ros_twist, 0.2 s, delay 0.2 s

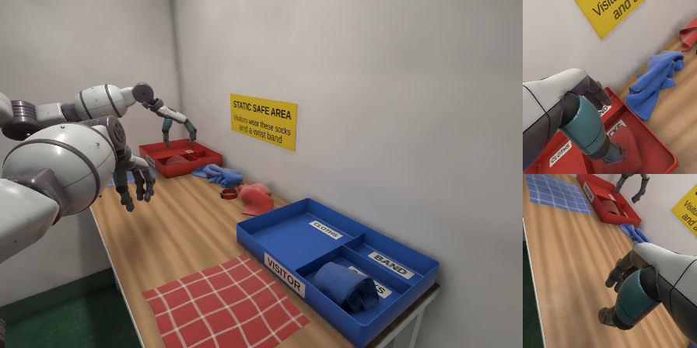R 512 -54 101, 0 1 -100, 70 71 0, 42, tips 21 26 153, 30 89 155, 6 89 155. L 796 356 147, 4 1 -100, -97 24 -4, 84, tips 22 -8 154, 30 -111 155, 6 -113 155. Base. Camera 382 -884 477, 54 76 -36, 82 -57 1

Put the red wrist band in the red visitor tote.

right_twist: {linear: {x: 0.000, y: 0.000, z: 0.000}, angular: {x: 0.00, y: 0.00, z: 0.00}}
right_gripper: {position: 0.042}
right_thumb: {thumb_x: 0.000, thumb_y: 0.000, thumb_z: 0.000}
right_index: {index_x: 0.000, index_y: 0.000, index_z: 0.000}
right_middle: {middle_x: 0.000, middle_y: 0.000, middle_z: 0.000}
left_twist: {linear: {x: 0.015, y: -0.167, z: 0.029}, angular: {x: 0.03, y: -0.13, z: -0.58}}
left_gripper: {position: 0.089}
left_thumb: {thumb_x: 0.000, thumb_y: 0.000, thumb_z: 0.000}
left_index: {index_x: 0.000, index_y: 0.000, index_z: 0.000}
left_middle: {middle_x: 0.000, middle_y: 0.000, middle_z: 0.000}
cmd_vel: {linear: {x: 0.000, y: 0.000}, angular: {z: 0.00}}
